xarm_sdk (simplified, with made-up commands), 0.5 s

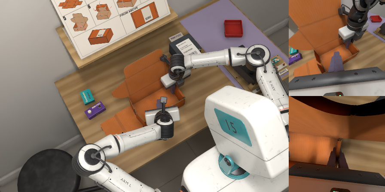R 540 -92 23, 8 -1 -100, 2 -100 1, 9. L 473 26 132, 67 -31 -68, -39 -92 3, 0. Base. Camera -44 313 1341, 43 -18 -89, -51 -86 -7
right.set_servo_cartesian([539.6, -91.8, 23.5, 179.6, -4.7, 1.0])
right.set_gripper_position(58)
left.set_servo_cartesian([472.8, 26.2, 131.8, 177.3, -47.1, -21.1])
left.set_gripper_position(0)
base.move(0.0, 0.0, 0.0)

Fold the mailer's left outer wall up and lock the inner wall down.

right.set_servo_cartesian([539.7, -91.0, 13.5, 179.9, -4.0, 1.4])
right.set_gripper_position(0)
left.set_servo_cartesian([488.5, 133.4, 128.9, 176.3, -29.8, -12.6])
